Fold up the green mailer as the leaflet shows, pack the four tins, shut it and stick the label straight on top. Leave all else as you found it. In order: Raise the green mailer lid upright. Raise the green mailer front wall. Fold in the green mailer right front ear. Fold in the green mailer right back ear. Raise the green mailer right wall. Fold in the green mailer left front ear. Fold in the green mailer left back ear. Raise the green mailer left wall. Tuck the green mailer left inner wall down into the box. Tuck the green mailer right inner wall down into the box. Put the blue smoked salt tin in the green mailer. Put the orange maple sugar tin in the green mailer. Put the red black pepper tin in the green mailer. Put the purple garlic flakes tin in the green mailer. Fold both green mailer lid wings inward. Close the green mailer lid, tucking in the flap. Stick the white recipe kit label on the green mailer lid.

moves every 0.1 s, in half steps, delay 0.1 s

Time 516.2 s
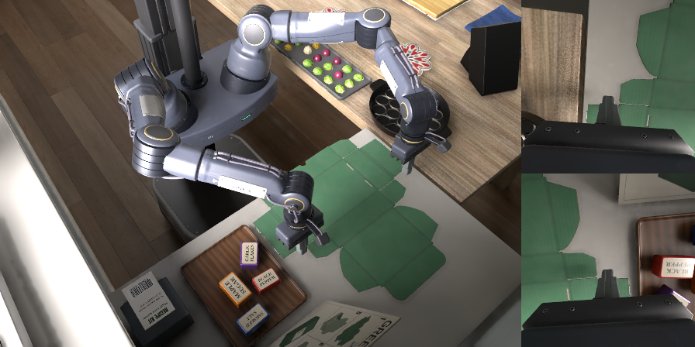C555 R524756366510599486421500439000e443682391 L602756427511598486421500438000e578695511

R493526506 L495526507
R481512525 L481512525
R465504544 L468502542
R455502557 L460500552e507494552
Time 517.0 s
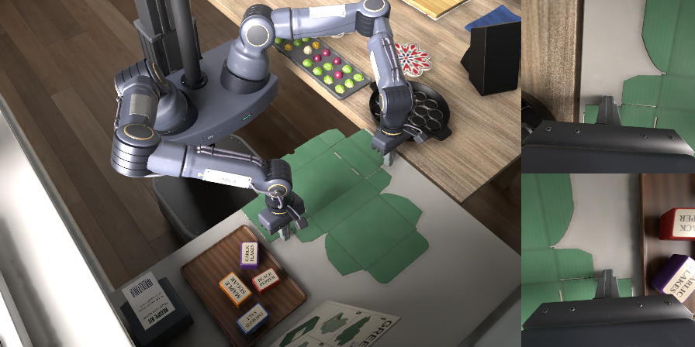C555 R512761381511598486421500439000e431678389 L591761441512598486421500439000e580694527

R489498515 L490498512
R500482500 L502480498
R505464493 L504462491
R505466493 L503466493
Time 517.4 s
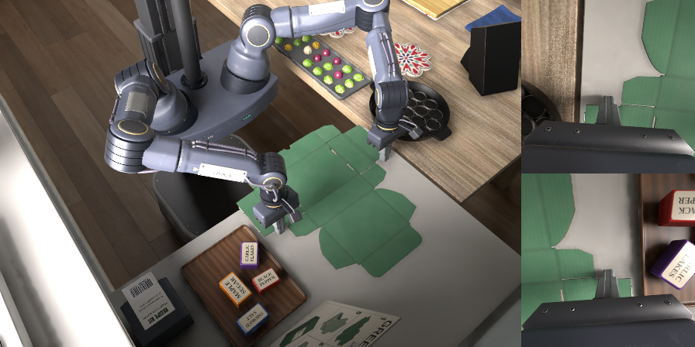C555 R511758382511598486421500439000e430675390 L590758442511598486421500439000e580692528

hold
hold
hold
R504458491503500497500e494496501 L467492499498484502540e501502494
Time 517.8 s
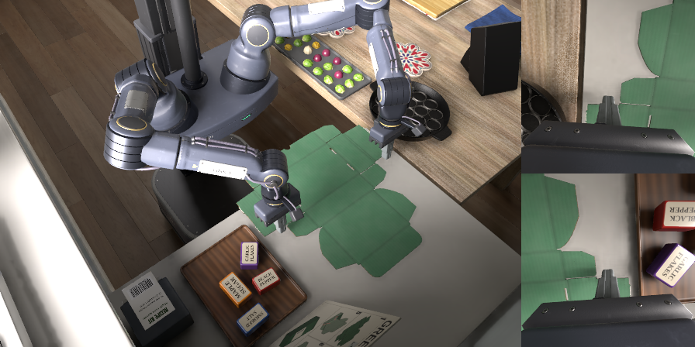C555 R512756382511599487421500439000e430675390 L590756441511598486421500439000e580691528

R511424483507500492500e484486503 L436484495499468506540e497492488
R511430483515498484500e473496498 L421480494499462506540e496484482
R509462486522496477500e463520488 L421482496499462506540e496482480
R507482486527496472500 L420488497501462506540e495484477
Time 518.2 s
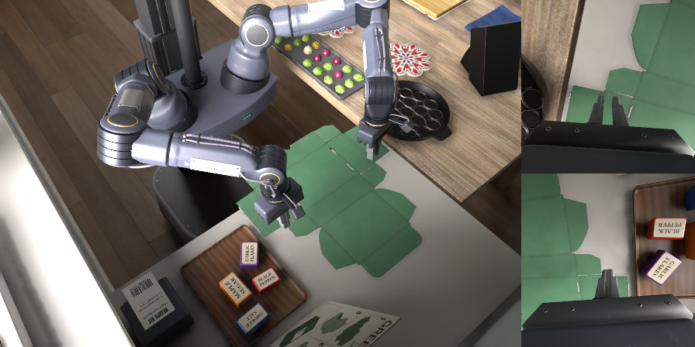C555 R514744378521598497422515439000e425674390 L576753440510599488438497421029e579688525

R508488488527496472500 L420494499504462507540e496488470
R508490490527498474500 L421502503504462507540e495492466
R508490490527498472500 L421506503505460505540e494494462
R506490489527496472500 L421508503505460505538
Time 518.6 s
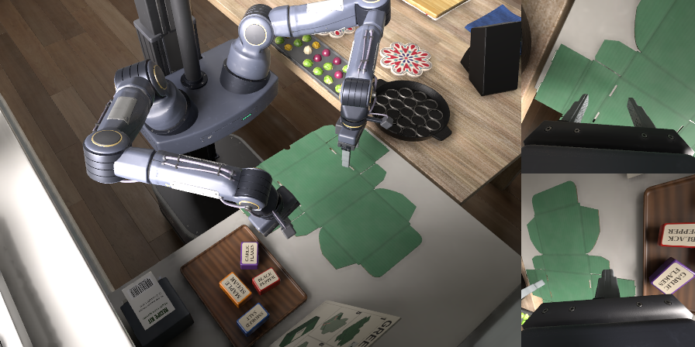C555 R516742376540590517429542443000e417684386 L559753440509599493463497407086e578686518

R506490489527496472500 L419510503505462505500
R506490491527498474500 L419516505505464505500
R506490491527498474500 L425520504503468503500e492510455
R506488491525496472500 L449524503498480500500
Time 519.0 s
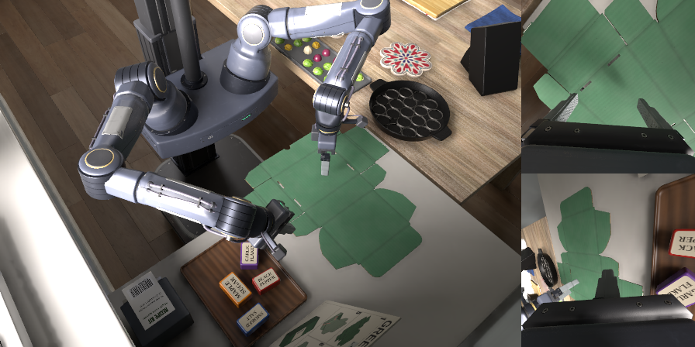C555 R518740373556576534441565452000e413696384 L543756441507600499489500401110e576685509

R506488489527496472500 L472526502489492494500
R506488489525498474500e503566497 L488518503479500486500e498502502
R506486489527496472500 L497506503472502482500
R504486489527496472500 L498498502469500480500
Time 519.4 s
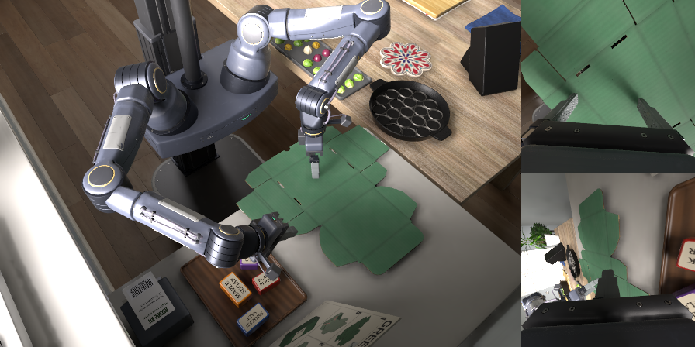C555 R519737370568555549457584466000e412709383 L539760441516598486491487401110e576685509

R504488489525498474500 L500498502469500478500
R503492493515498484500 L500498502466500477500e502502508
L500498502469500478500
R500498502500500500500 L498500502481500488500
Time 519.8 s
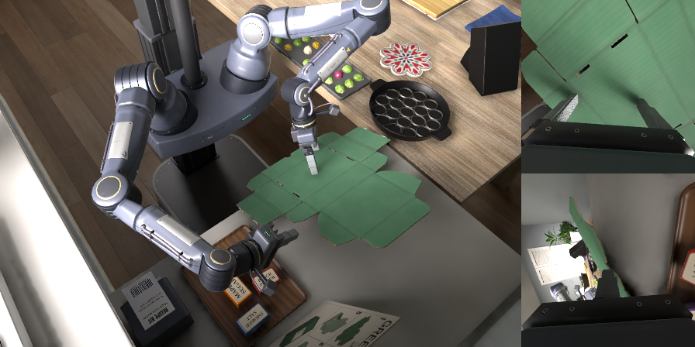C555 R519736369573540556469592475000e414716384 L539760441531588464487467407110e576684511

hold
L500500500
L500500500500500500500
hold
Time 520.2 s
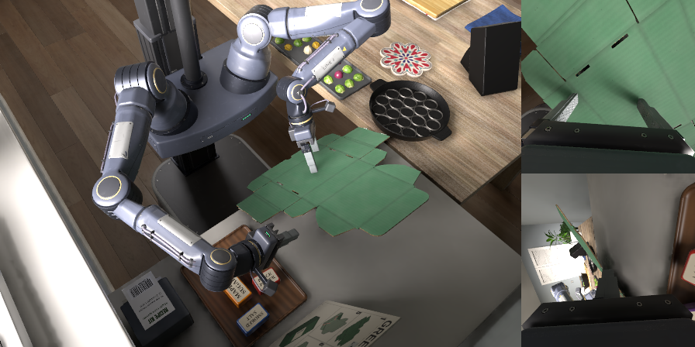C555 R519736369573540555468592476000e414716384 L539760441533587462487464408110e576684511

hold
hold
hold
R501498504
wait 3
R530514526503500495500
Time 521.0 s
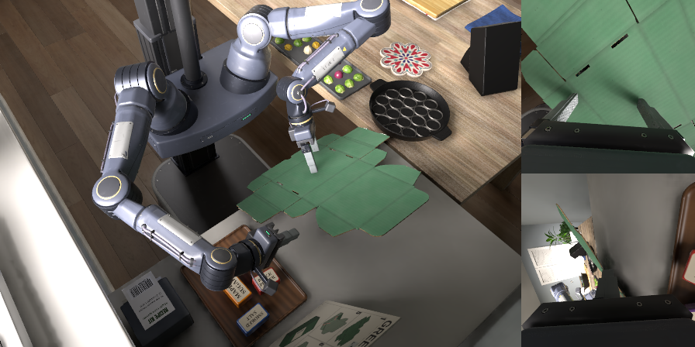C555 R520736369573540555468592476000e414716384 L539760441533587462487465407110e576684511

R560528551506500491500
R568532559506500491500
R562526552507500492500e535540509
R560524549507500492500e539540510
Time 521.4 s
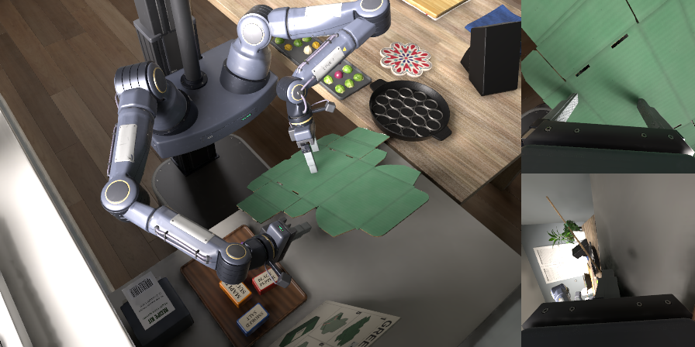C555 R531741378575534557473594479000e420723385 L539760441533587462487465407110e576685511

R555520546505500493500e535534511
R532504534503498495500
R508486517 L500500500500500500500
R497486503500496500500 L500502500509500504500
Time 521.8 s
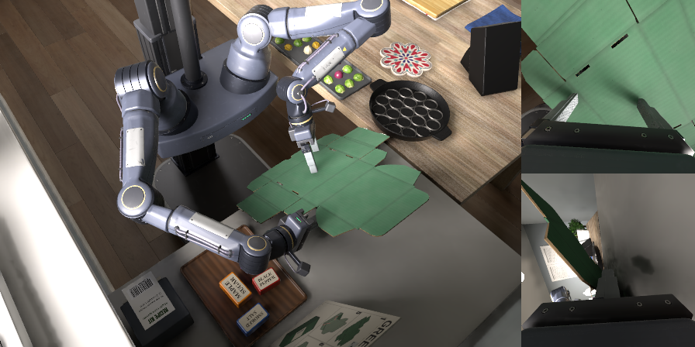C555 R540744386575529559477596482000e425727386 L539760441532587462487464407110e576684511

R500498498500494500500 L502504500518502508500
R503508497500494500500 L506500499523508501500
R503510497500494498500 L510498498527516490500
R500510498 L512498497529520484500
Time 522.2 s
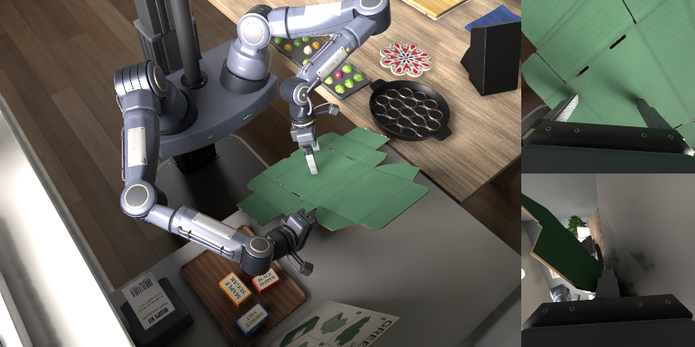C555 R540744386574529561478596481000e427727386 L539760441529591470485473405110e576682510

R500512500500496500500 L511498496529520482500
R498514500 L513502493522524481500
R498514502500496500500 L515506493519530482500
R499512504 L516508490515534484500e495504485
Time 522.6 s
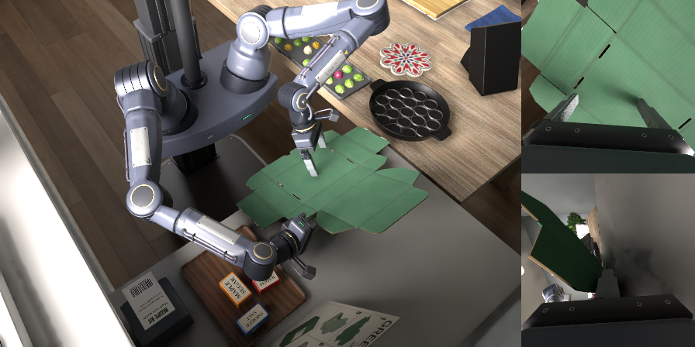C555 R540748385572529563479596481000e431728387 L542758439537591480466493406109e572677503

R499512504 L516508490515534484500e497504488
R497508507500496500500 L514510489511534485500e498504490
R495500507 L514512487507536484500e499504494
R494492509500496500500 L514514487505536487500e502504502
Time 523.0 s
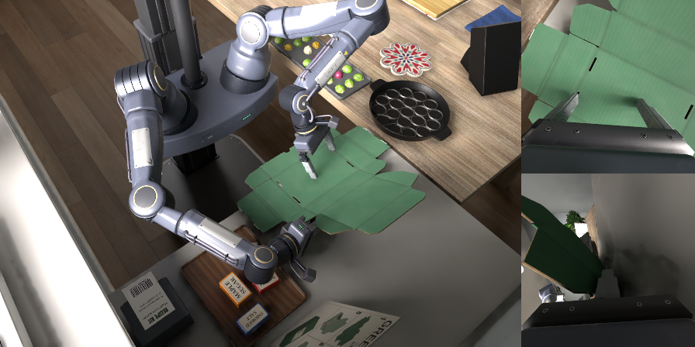C555 R540750385571529565479596481000e431729388 L545758437540588477446502416108e572677503

R494486509500496500500 L514516487503536487500e503506505
R494484511500496500500 L512518489495534487500e509512514
R492484512500496500500 L510518492485528487500
R492486512 L507520496479520486500
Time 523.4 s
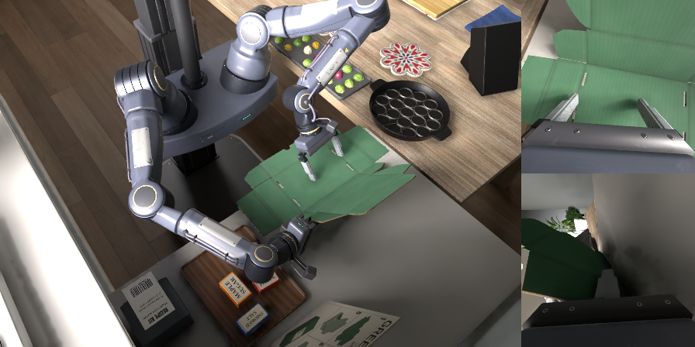C555 R539748387569529567480596480000e431728387 L548759434540583461425505434109e574678509

R490484512500498500500 L504520499477512487500
R484472522500498500500 L502520502488504490500
R476458532
R470448539
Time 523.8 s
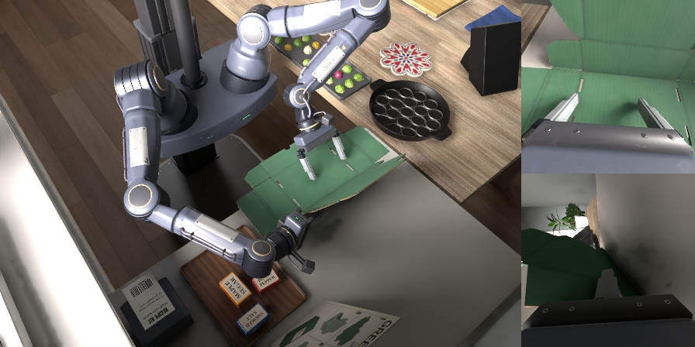C555 R536744391568529568480596479000e425726386 L548759433542573446421500439109e576682512

R470450539e454486494
R472448539e460484494
R472452539e460482496
R470462541500500502500e459484499
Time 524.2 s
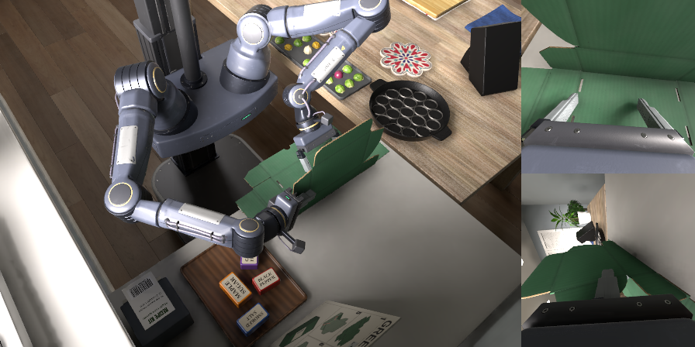C555 R530733399568529568480596479000e416722385 L548759433542573446421500439109e576682512

R466474544498502502500
R463496547495504505500
R463514549491506508500
R465532546490506510500
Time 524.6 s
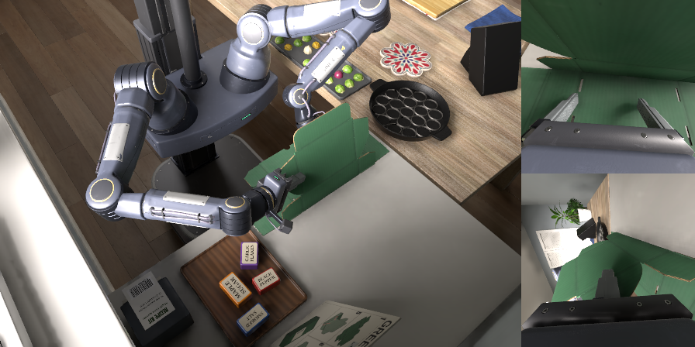C555 R523730408569533565476594477000e405718385 L548759433542573446421500439109e576682512

R470538539490502510500
R481530525493500508500
R495508505
R514482481505498497500e518516498
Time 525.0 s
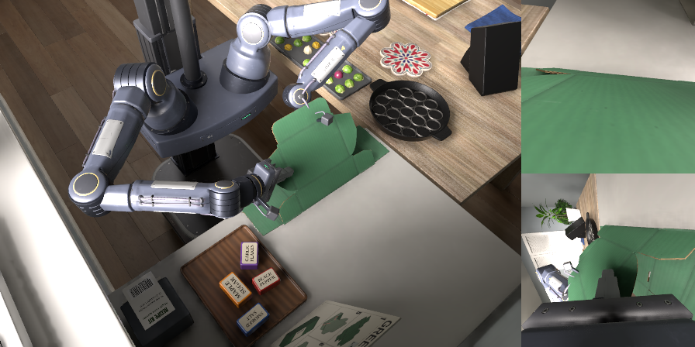C555 R518735415568540561471592473000e400715385 L548759433542573445421500439109e576682512

R530462459510494492500
R541460444512492487500
R548470439510492490500
R549484432
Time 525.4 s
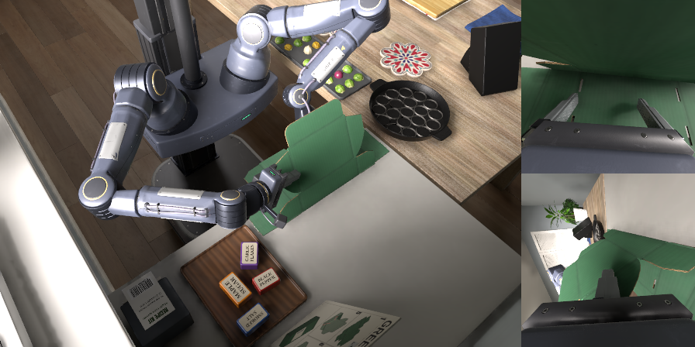C555 R525729405568531566478595478000e411719384 L548759433542573446421500439109e576682512

R540488428502498498500e567496498
R501482428e531494500
R459476433
R437470436
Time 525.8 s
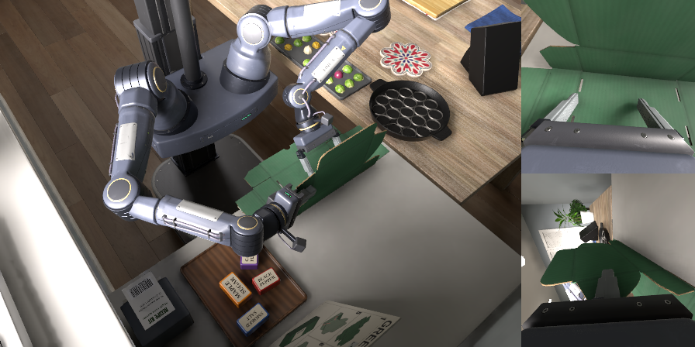C555 R529726391567529568480596480000e418717384 L548759433542573446421500439109e576682512

R436476442498502500500 L502520502506500501500
R450504468490506510500 L504522501516500507500
R462534496480510523500e455474499 L504524501526500515500
R468546511475512528500 L504524501533500520500
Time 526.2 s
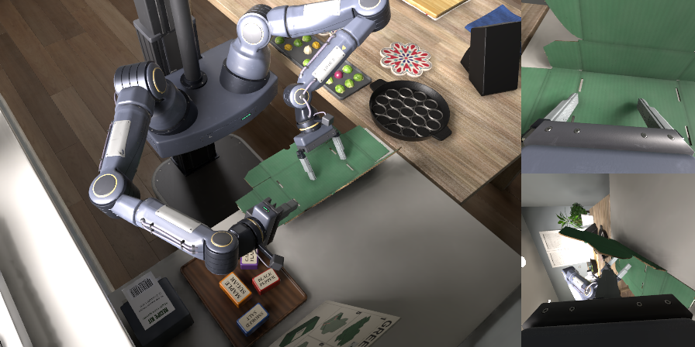C555 R518723381568533566477595477000e412713384 L548759433540575448421500439109e575680512

R466548513476512530500 L504526501533500522500
R463544518476512530500 L504526501533500520500
R461540529476510530500 L504526501533500520500
R455530548476506530500e458438513 L505524503530500518500
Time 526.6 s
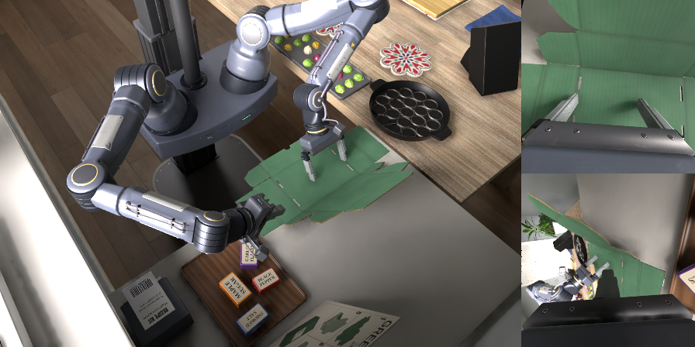C555 R510733384563557552456582464000e402705384 L548760433527590465421500439109e573675512

R447520567476504530500e461424519 L505524503530500518500
R444512582476502530500e466412524 L505524503530500518500
R445510587476500530500e480404529 L505522503528500516500
R451510596474500530500e497400531 L505520503518500508500
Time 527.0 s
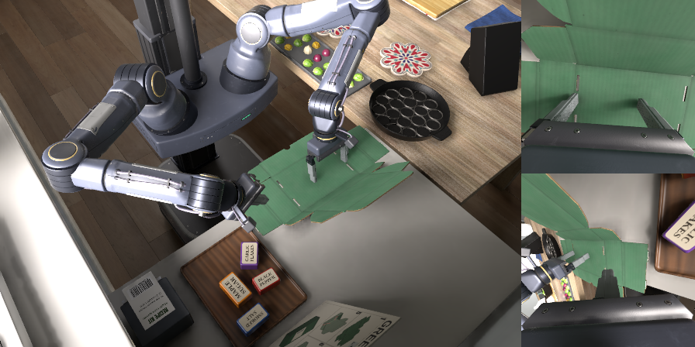C555 R498738399549580536437560452000e392684390 L548761433510599487420500439109e573678507

R461512603473502526500e515400534
R476512605472502520500e538402535
R488514605469502519500e562404534
R494514608469504517500e586410537
